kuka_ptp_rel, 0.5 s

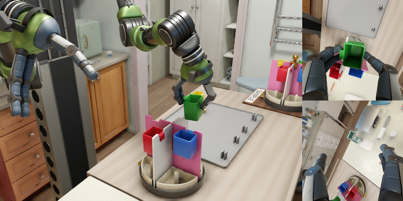R joints 30 18 121 43 -75 119, 631 -432 443, 65 -21 -73, -68 -59 -44, 126, tips 0 -75 146, 12 74 147, -12 74 147. L joints -27 38 70 -28 -90 -149, 637 2 258, -20 18 -96, 96 24 -16, 49, tips 0 33 145, 12 -33 146, -12 -33 146. Torso joints 826. Base. Camera 1049 -656 629, -60 68 -43, 76 65 -3

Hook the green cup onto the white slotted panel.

R: PTP_REL {A1 0.08, A2 -0.01, A3 0.01, A4 0.09, A5 -0.02, A6 -0.03}
L: PTP_REL {A1 1.26, A2 0.50, A3 -4.13, A4 4.57, A5 2.82, A6 -2.21}
L: GRIP(34.4)
